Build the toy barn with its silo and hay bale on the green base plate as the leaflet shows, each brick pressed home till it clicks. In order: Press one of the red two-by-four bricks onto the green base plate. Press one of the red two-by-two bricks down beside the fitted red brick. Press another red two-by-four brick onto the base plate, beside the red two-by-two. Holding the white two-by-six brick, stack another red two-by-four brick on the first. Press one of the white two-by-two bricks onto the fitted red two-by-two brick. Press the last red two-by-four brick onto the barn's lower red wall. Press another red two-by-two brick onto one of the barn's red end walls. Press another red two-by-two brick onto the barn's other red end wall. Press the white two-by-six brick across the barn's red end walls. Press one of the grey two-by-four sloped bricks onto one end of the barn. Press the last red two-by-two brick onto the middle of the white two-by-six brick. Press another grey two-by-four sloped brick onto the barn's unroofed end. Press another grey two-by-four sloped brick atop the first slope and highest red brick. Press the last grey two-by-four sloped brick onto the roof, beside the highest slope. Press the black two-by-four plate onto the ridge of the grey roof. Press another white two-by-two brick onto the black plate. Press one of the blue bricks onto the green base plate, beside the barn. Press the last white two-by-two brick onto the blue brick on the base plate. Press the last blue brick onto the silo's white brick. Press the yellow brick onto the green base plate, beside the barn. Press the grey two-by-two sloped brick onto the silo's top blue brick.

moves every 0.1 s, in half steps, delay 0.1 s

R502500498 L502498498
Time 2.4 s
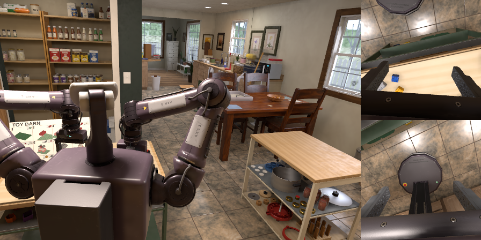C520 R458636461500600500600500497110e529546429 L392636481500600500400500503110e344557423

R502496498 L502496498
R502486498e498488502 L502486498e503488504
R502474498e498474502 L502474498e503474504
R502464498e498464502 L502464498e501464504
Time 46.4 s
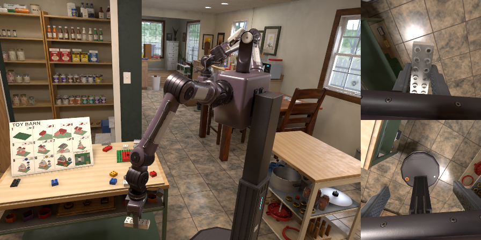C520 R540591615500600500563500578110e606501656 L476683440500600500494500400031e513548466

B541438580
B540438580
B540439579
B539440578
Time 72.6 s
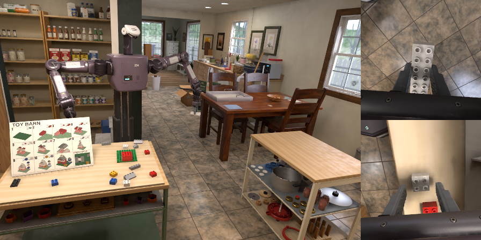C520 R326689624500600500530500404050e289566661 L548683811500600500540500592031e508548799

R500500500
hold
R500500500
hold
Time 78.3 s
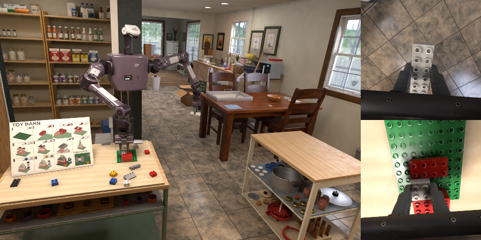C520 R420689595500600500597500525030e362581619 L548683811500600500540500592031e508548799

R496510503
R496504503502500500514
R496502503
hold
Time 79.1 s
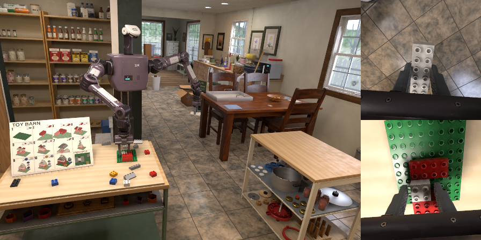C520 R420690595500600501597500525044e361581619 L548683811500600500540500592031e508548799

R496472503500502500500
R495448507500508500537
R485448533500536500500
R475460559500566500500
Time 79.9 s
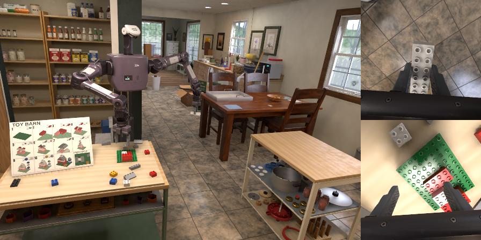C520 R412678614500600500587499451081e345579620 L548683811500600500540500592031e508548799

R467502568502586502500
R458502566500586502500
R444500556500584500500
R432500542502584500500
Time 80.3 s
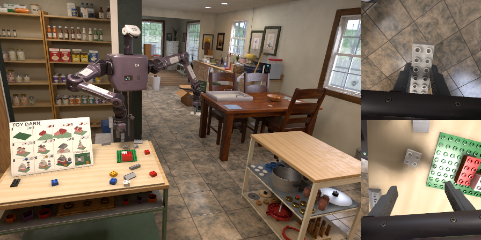C520 R403678628500600500539500408081e334583623 L548683811500600500540500592031e508548799

R416502530502584500500e424494529
R402502518500584500500e415484538
R392502510500584500500e407476550
R385502505502584500500e407466560
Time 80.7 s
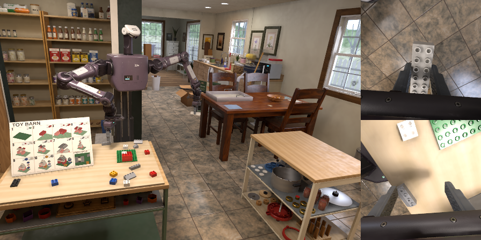C520 R382679633500600500475500403081e315579632 L548683811500600500540500592031e508548799

R383502503502584500500
R381504501500582500500
R378504496500576500500
R376502488500568500500
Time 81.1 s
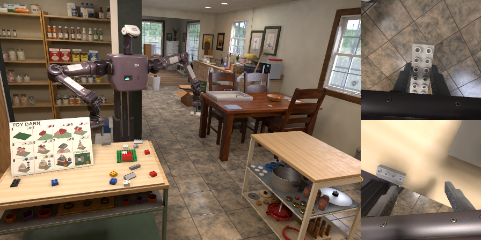C520 R356679632500600500423500437081e295570649 L548683811500600500540500592031e508548799

R376502476500552500500
R379502465500536500500
R379504457500522500500
R384504450500508500500
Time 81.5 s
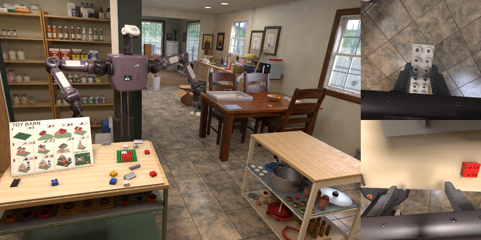C520 R329680625500600500407500463081e288561663 L548683811500600500540500592031e508548799

R386502448500502500500e491494522
R386502446
R386502448
R386502448
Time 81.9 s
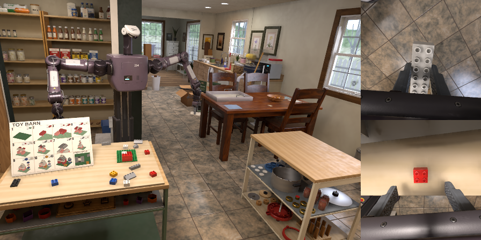C520 R304680613501600500407501464081e287560665 L548683811500600500540500592031e508548799

R386504446
R386506446
R392514449
R401524453
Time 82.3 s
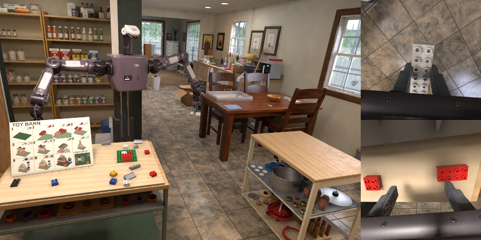C520 R279682601501600500407501464081e290565657 L548683811500600500540500592031e508548799

R430534469
R463536484
R487524496
hold
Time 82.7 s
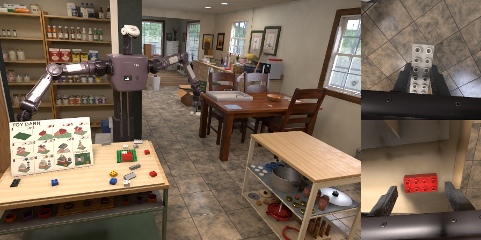C520 R269689596501600501407501464081e295572650 L548683810500600500540500592031e508548799

R499498504
hold
hold
R500500500
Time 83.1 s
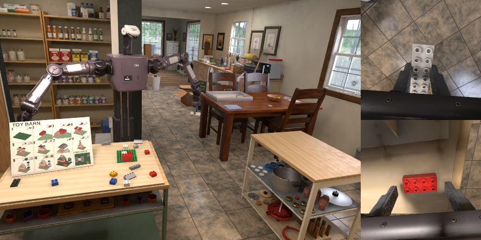C520 R269689597500600500407500464081e295572650 L548683811500600500540500592031e508548799

R500508500
R500522502
R501528504
R501526504
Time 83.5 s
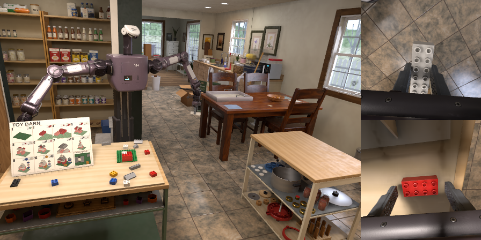C520 R269693596500600500407500464081e297574648 L548683810500600500540500592031e508548799

R500518502500500500460
R500508502500500500460
R498500502500500500460
R498498502
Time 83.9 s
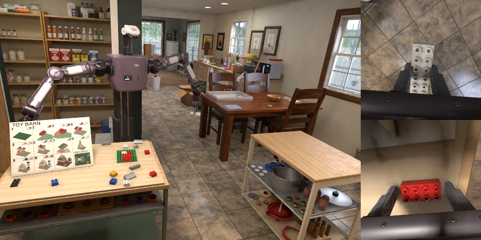C520 R269696596500600501407500464081e298576647 L548683810500600500540500592031e508548799

hold
R500500502500500500460
R498500500500500500490
R498498500500500500490
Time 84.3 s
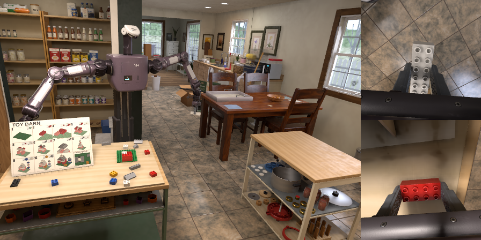C520 R269696596500600501407500464063e298576647 L548683811500600500540500592031e508548799

R500484502500500500490
R503460504500498500500
R520450521500480500500
R549460551500448500500
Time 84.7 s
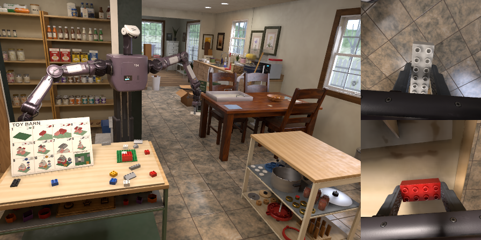C520 R271689598500600501409500458062e294570651 L548683810500600500540500592031e508548799

R570474570500426498500
R577486574500420498500e472460553
R581496574500418498500
R587500573500418498500
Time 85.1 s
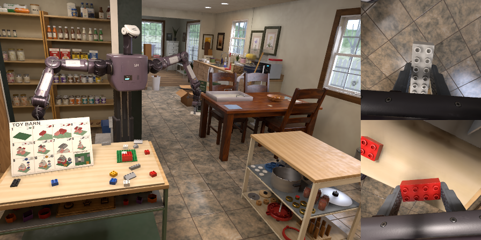C520 R288686614500600500449500414062e288560663 L548683811500600500540500592031e508548799

R593498570500422500500
R601496560500428500500
R609494549502436500500
R615492536502446498500
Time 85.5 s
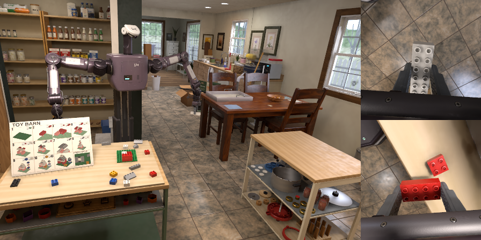C520 R310685627499600500503500400062e287556666 L548683811500600500540500592031e508548799

R620494527500454498500
R619494521500462500500
R618492517502464500500
R618490517502464500500
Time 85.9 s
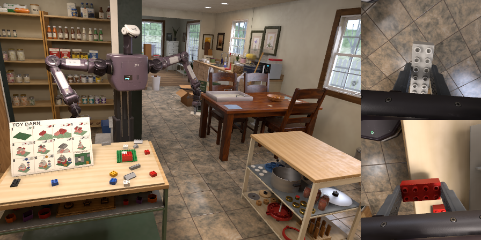C520 R337683632500600500535500406062e290562658 L548683811500600500540500592031e508548799

R620492517500464500500
R620492517500464500500
R620490517500464498500
R618490517500464498500e575556429
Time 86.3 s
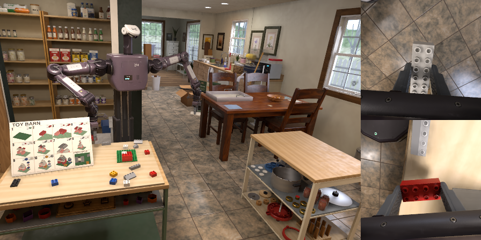C520 R365681636500600500560500420062e300575644 L548683811500600500540500592031e508548799

R617492511500462500500
R619492495500456500500
R614494477500448500500
R606496454500440500500
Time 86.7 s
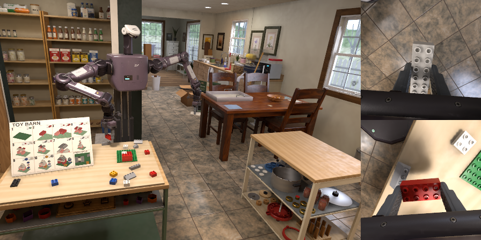C520 R392680634500600500584501445062e322586629 L548683811500600500540500592031e508548799

R596496433500436498500
R584498417500432498500e588496469
R574500409500432498500
R570502407498434498500
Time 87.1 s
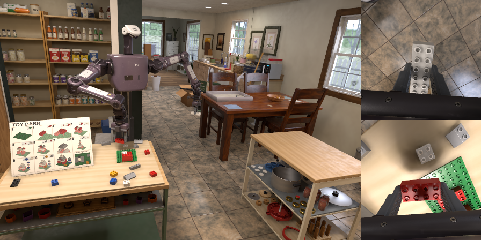C520 R412679617500600501600500493062e343586622 L548683811500600500540500592031e508548799

R556508424498444498500
R538516449498462498500
R518516473500480498500
hold
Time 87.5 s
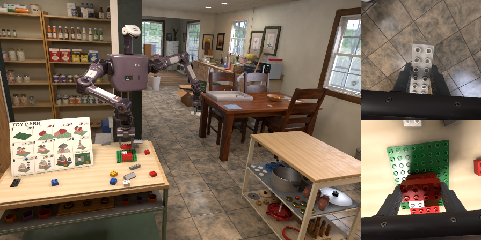C520 R422682605500600501597500524062e355586621 L548683811500600500540500592031e508548799

R496500501
R496500501498500500500
hold
hold
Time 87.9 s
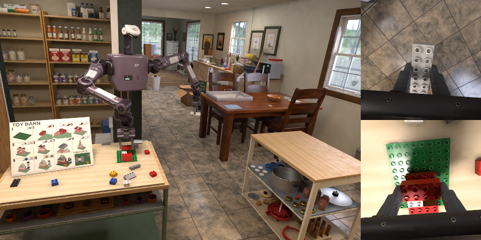C520 R421683604500600500597500525062e355586621 L548683811500600500540500592031e508548799

R498510500
R498522500500498500500
R498522498
R498514498
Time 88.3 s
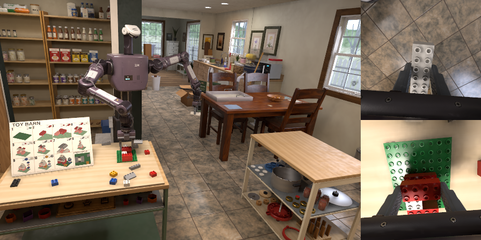C520 R422686604499600500597501526062e356588621 L548683811500600500540500592031e508548799

R498510500
R498508500
R496506501
R496504501
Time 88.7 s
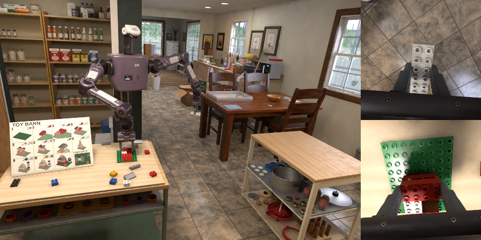C520 R422688604500600500597500526062e357589621 L548683811500600500540500592031e508548799

R496504501
R496506501
R496512501
R496518501
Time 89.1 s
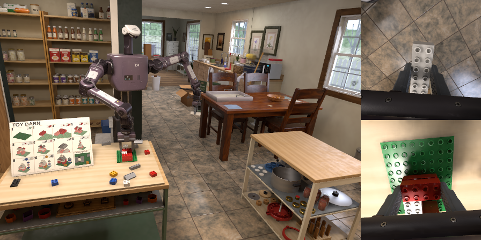C520 R422689604499600500597501526062e357589621 L548683811500600500540500592031e508548799

R496526501
R496532501
R496534501
hold
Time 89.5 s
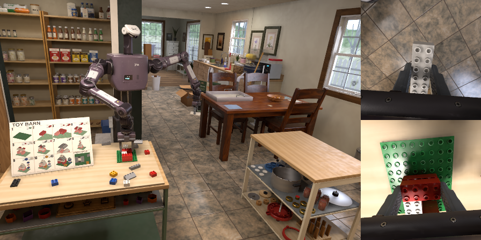C520 R422689604500600499597501526062e358589622 L548683811500600500540500592031e508548799

hold
R496520501
R496506501
R496494501502500500500
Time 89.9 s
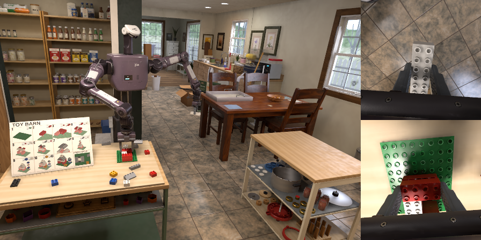C520 R422689604500600500597501526062e357589622 L548683811500600500540500592031e508548799

R496484501
R496484503
R497490505
hold
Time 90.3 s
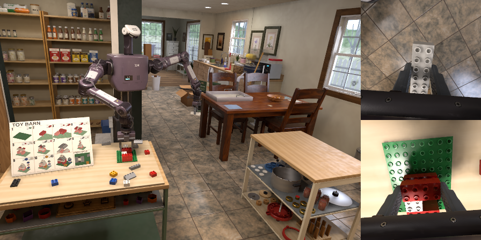C520 R422686604500600500597500526062e356588621 L548683811500600500540500592031e508548799

hold
R498504498
R497508496
R498508498
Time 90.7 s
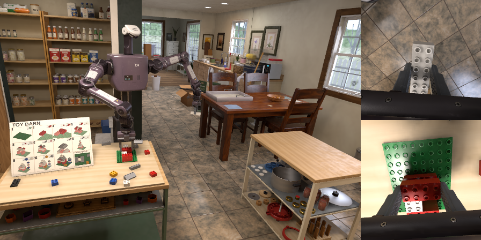C520 R422687603500600500597500526062e356589621 L548683811500600500540500592031e508548799

R498506500
R496504501
R496504501
R496504501
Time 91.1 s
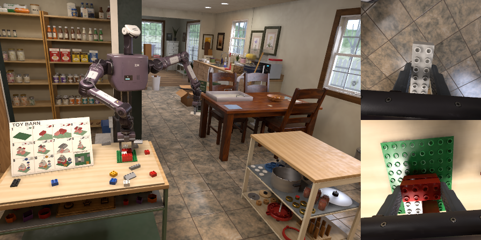C520 R422689603500600500597500526062e357589622 L548683811500600500540500592031e508548799

R498506500
R498510500
R498516500
R498524500
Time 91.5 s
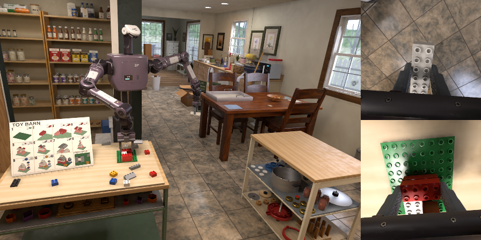C520 R422689603500600500597500526062e357589622 L548683811500600500540500592031e508548799

R496528501
R496524501
hold
hold
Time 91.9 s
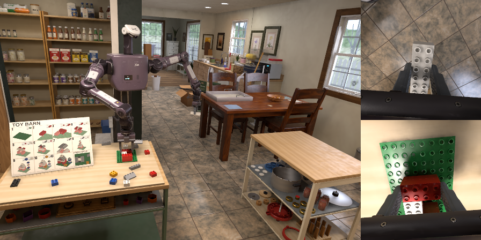C520 R422690603500600500597500526062e358590622 L548683811500600500540500592031e508548799

R496514501
R496504501502500500514
hold
R498502500
hold
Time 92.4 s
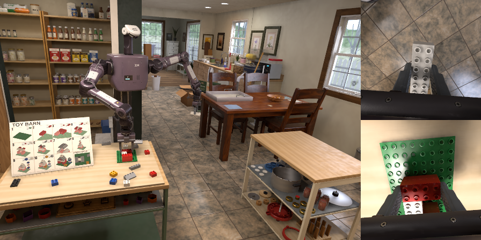C520 R422690603500600500597500526062e357590622 L548683810500600500540500592031e508548799

hold
hold
R496494503
R496474503
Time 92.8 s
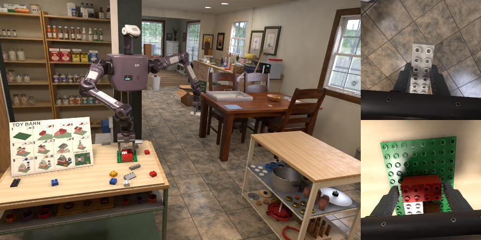C520 R422690603500600501597500526076e357590622 L548683811500600500540500592031e508548799

R502450502500500500474
R528434512500496500500
R557436527500492500500e547464492
R583468539500490500500e583472499
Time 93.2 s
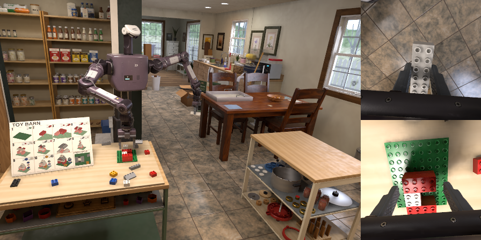C520 R426679605500600500596500528075e360584620 L548683811500600500540500592031e508548799

R598508543500490500500e602498514
R598536543500488500500e604518527
R585548539500490500500
R553548528500494500500
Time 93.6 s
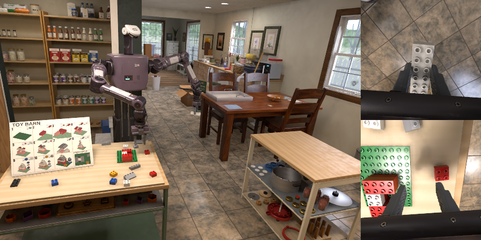C520 R448682614500600501593500536050e383586625 L548683811500600500540500592031e508548799

R523540515500496498500
R505524503
R498508500
hold
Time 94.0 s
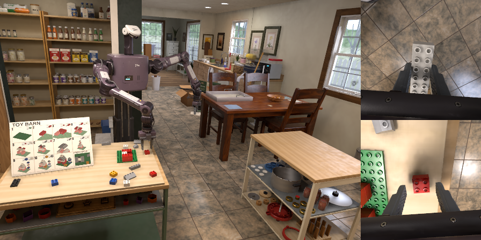C520 R453689617500600501593500538050e387589628 L548683811500600500540500592031e508547799

hold
hold
hold
R496498501
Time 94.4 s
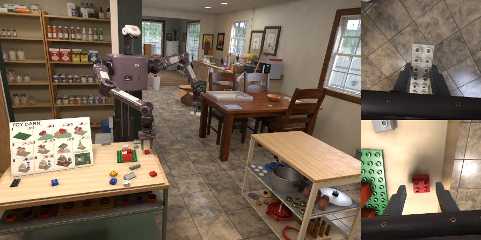C520 R454689617500600501593500538050e387589628 L548683811500600500540500592031e508548799

hold
hold
R496498501
hold
hold
